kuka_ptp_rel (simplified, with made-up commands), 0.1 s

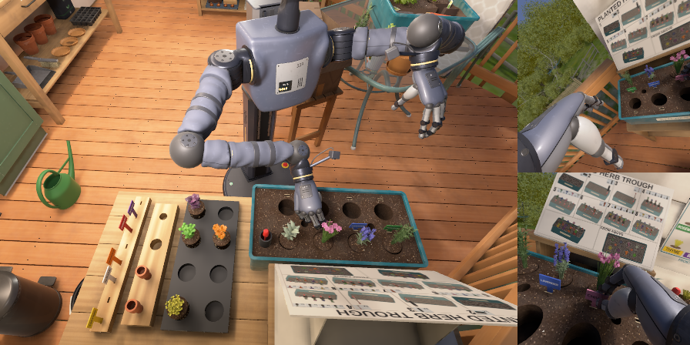R joints 87 40 -103 119 21 -82 127, 584 -123 965, 44 22 -87, 82 -49 30, 0, tips 15 39 124, 24 53 126, 7 52 125, -10 43 56, -22 41 51. L joints 111 48 -75 116 82 -98 66, 484 170 1191, 0 0 -100, -100 0 0, 96, tips 15 12 123, 21 -106 124, 4 -106 125, -13 -107 122, -28 -104 102. Torso joints 679. Base. Camera 805 -456 1699, -51 26 -82, 41 91 4

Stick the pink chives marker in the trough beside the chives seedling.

R: PTP_REL {A1 -0.35, A2 0.09, A3 0.26, A4 0.01, A5 -0.23, A6 -0.04, A7 -0.15}
